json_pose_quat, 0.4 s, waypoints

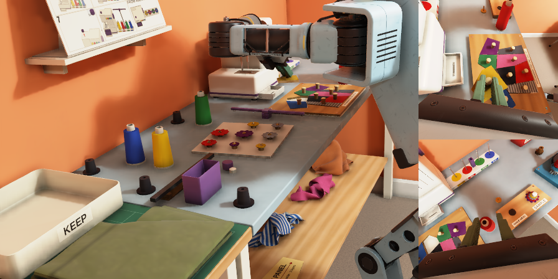R 559 -327 178, 65 0 -76, 0 -100 0, 36. L 564 1 112, 7 -65 -76, -99 -11 0, 14. Base. Camera -744 1214 551, 78 -52 -35, -58 -81 -10
{"right": {"position": [0.559, -0.327, 0.178], "rotation": [0.001, -0.939, 0.002, -0.344], "gripper": 0.036}, "left": {"position": [0.564, 0.001, 0.112], "rotation": [0.231, 0.698, -0.626, 0.261], "gripper": 0.014}, "base": [0.000, 0.000, 0.000]}

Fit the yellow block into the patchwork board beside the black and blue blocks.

{"left": {"position": [0.550, -0.026, 0.063], "rotation": [0.264, 0.612, -0.709, 0.232], "gripper": 0.000}}
